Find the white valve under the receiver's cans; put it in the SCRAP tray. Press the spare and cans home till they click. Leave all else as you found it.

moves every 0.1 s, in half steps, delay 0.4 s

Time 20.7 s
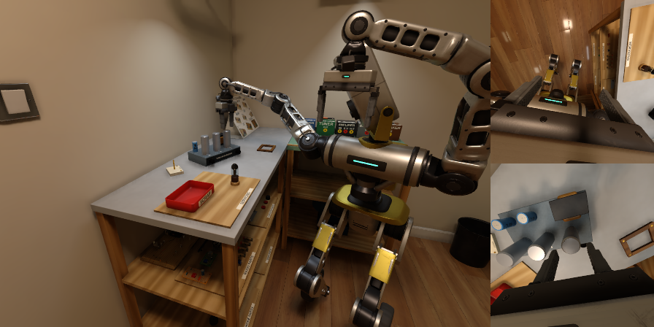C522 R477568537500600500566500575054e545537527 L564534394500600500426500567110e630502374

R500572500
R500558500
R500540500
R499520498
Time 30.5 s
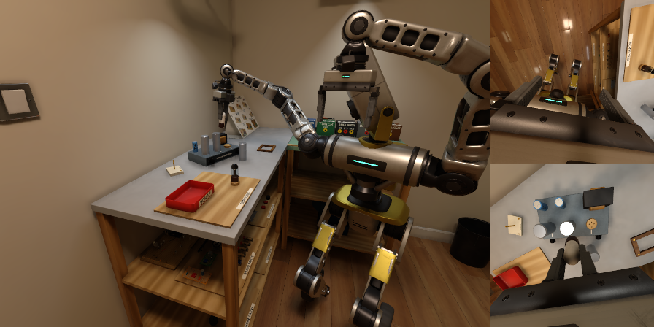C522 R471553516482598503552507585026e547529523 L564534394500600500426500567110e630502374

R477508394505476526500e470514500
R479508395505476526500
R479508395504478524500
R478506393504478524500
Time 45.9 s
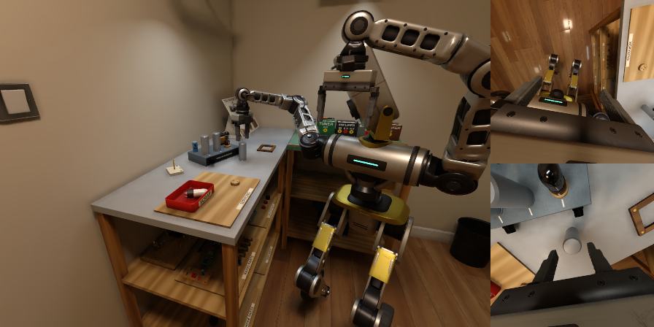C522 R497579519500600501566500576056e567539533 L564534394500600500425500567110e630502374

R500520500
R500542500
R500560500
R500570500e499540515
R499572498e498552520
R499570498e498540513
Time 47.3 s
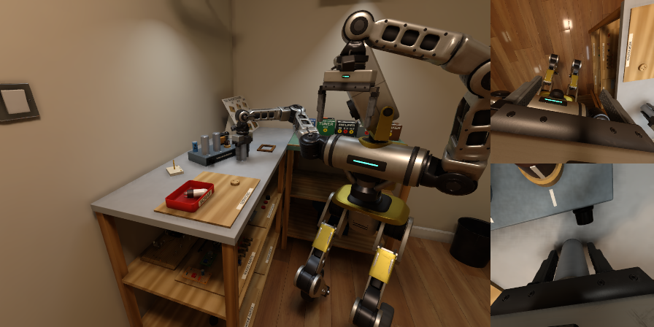C522 R497604519500600501565500576056e567550538 L564534394500600500425500567110e630502374

R500500500500500500460
R500500500500500500460
R500500500500500500490
R500500500500500500490
R500500500500500500490
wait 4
R500474500
R500446500
R500422500
R501406502
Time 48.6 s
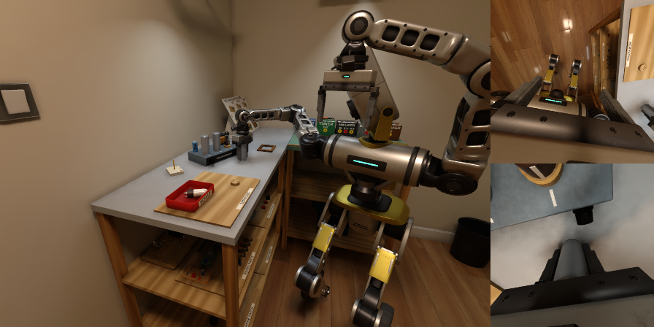C522 R497604519500600501566500576040e567550537 L564534394500600500425500567110e630502374

R500400500
R497400503
R484406514
R467416528
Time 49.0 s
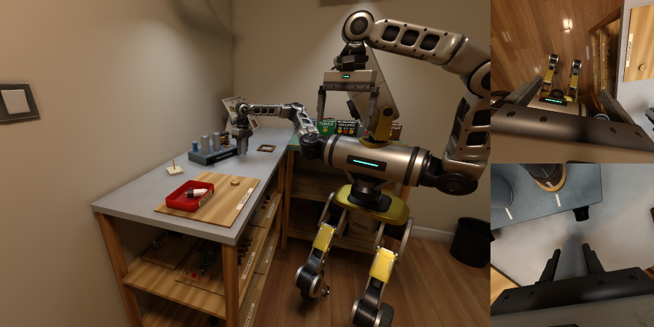C522 R497591519500600501565500576040e566545536 L564534394500600500425500567110e630502374

R448442545
R431470557
R428492561e433480472
R435510556e442486473
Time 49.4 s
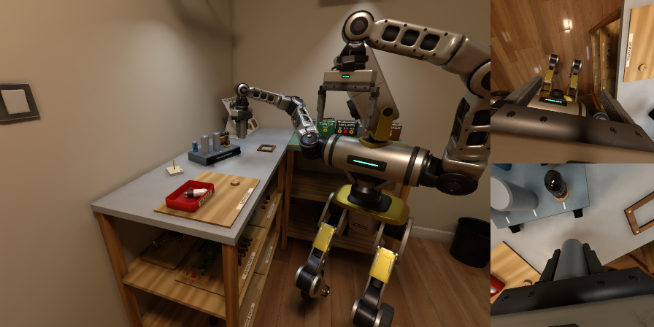C522 R495569521500600500565500576040e560538532 L564534394500600500425500567110e630502374

R455538541
R475566525
R489586512
R497592503
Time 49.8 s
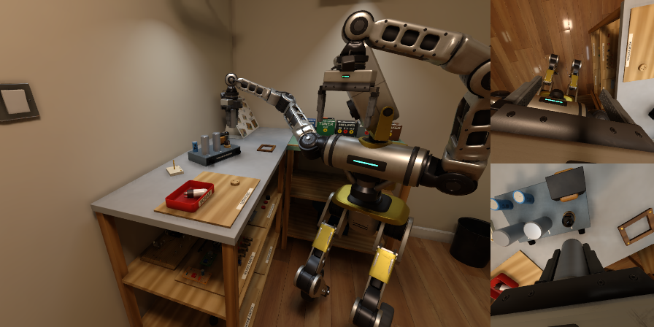C522 R481563533500600500565500576040e546534527 L564534394500600500426500567110e630502374

R500576500
R500554500
R500538500
R500528500
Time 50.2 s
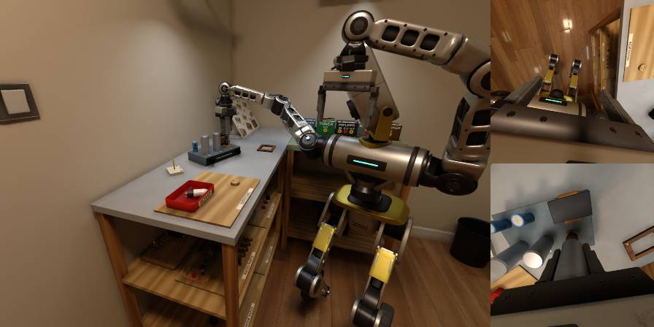C522 R476578537500600500565500576040e546541530 L564534394500600500426500567110e630502374

R500514500
R500504500
hold
hold
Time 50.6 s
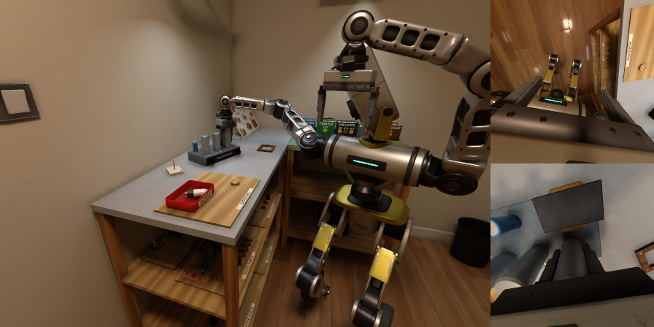C522 R476590537500600500565500576040e548544532 L564534394500600500425500567110e630502374

R500512500499500498500
R500526500
R500534500499500498500
R500544500
R500546500500500494500
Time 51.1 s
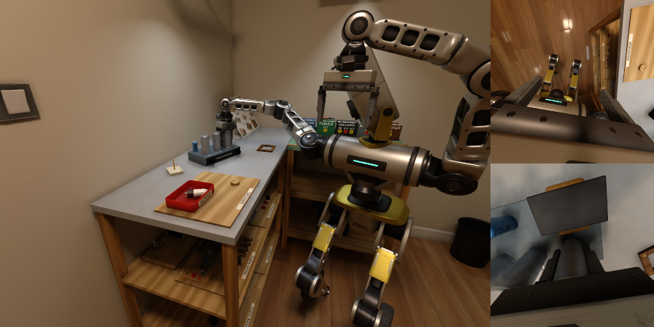C522 R476591537500600500566500576040e548545532 L564534394500600500425500567110e630502374

hold
hold
R500532500
R500520500499500498500
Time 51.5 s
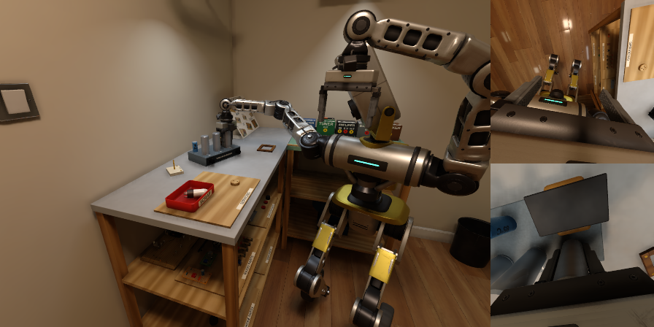C522 R476592537499600501566500575041e547545532 L565534393500600501425499567110e630502374

R498508501
R498500501500500500500
R498498501
hold
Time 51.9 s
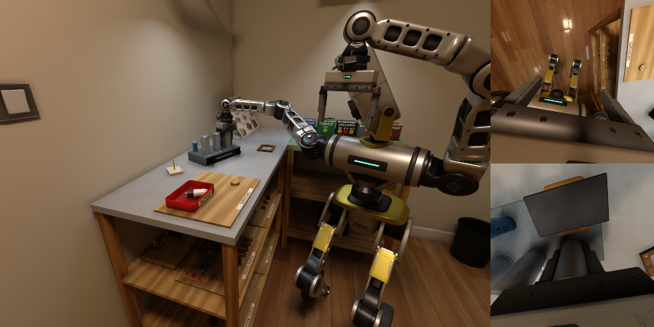C522 R476592537499600501566500575040e548545532 L565534394500600501425499567110e630502374

hold
hold
R498496501500500500518
hold
hold
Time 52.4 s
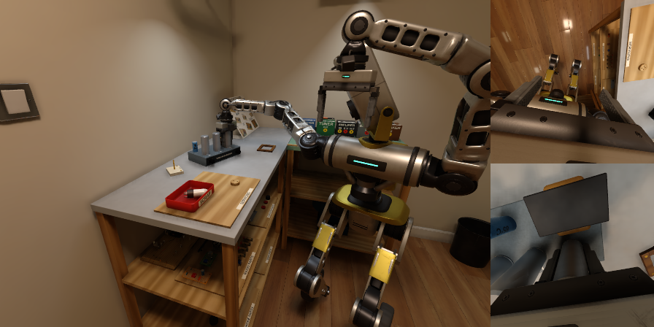C522 R476592537499600501566500575040e548545532 L564534394500600500426500567110e630502374

hold
R500490500
R500468500
R505444496
R514426491
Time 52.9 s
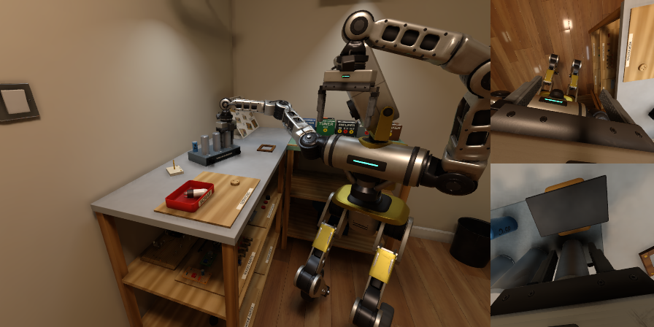C522 R476592537499600501566500575058e548544532 L564534394500600500425500567110e630502374

R526422478499500498500
R539428466
R550442455
R559454450
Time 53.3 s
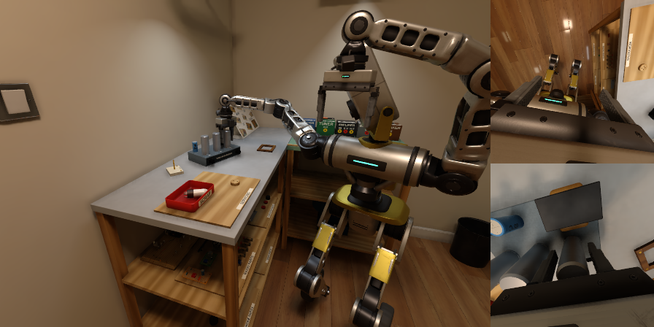C522 R477583537499600501566500575058e548540531 L564534394500600500425500567110e630502374

R554466454
R543476464
R526486476
hold
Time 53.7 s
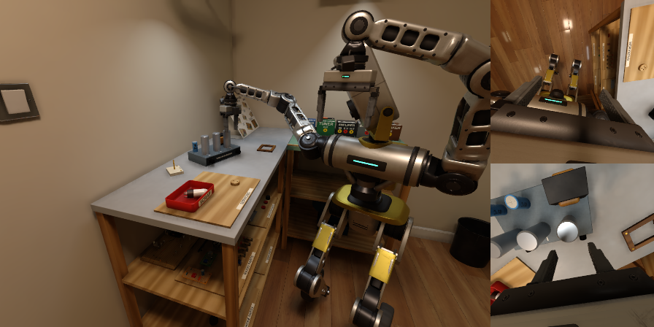C522 R486568529500600501566500575058e556534529 L564534394500600500425500567110e630502374

hold
hold
R500500500
hold
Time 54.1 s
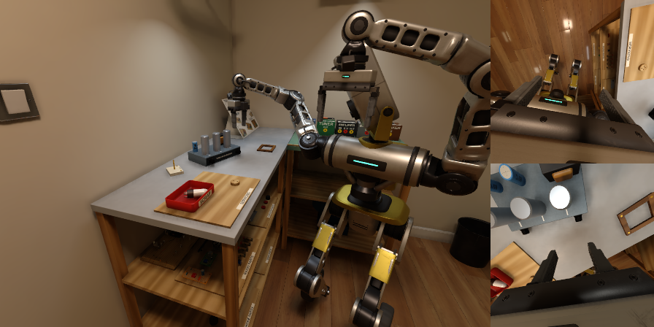C522 R494563522500600501566499575058e561533529 L564534394500600500425500567110e630502374

hold
hold
hold
hold
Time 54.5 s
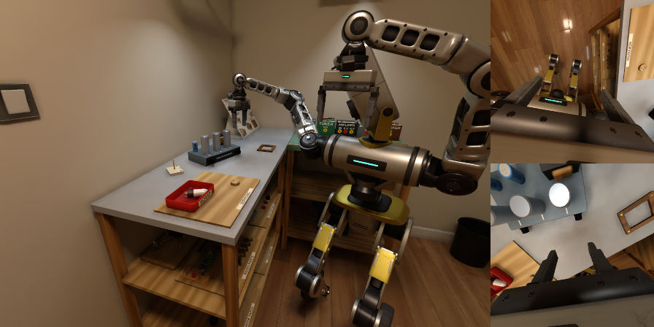C522 R494563522500600500566500575058e561533529 L564534394500600500425500567110e630502374

hold
hold
hold
hold
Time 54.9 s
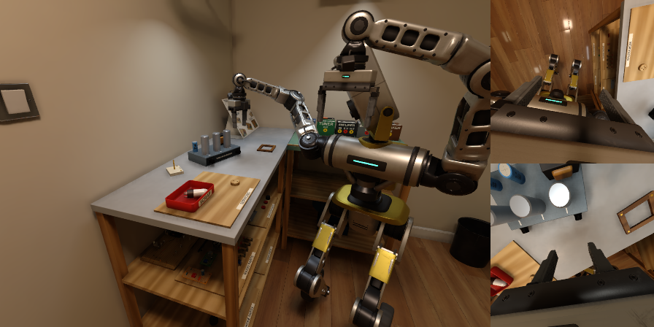C522 R494563522500600500566500575058e561533529 L564534394500600500425500567110e630502374

hold
hold
hold
hold
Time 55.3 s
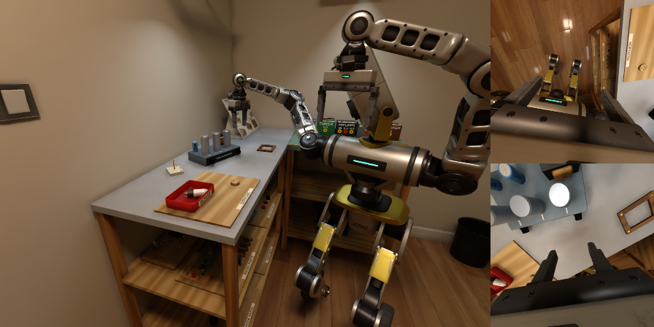C522 R494563522500600500566500575058e561533529 L564534394500600500425500567110e630502374

done
